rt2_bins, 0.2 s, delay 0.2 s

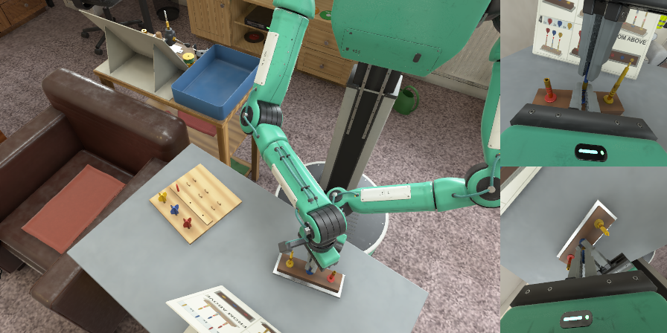R 593 -8 105, 1 1 -100, -65 -76 -1, 6. L 592 -7 59, 96 -9 -26, -10 -100 -1, 8. Base. Camera 992 -23 1012, -55 -23 -80, -39 92 0

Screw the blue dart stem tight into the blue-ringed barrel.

0 128 127 128 129 128 49 218 128 128 128 128 128 128 255 128 128 128
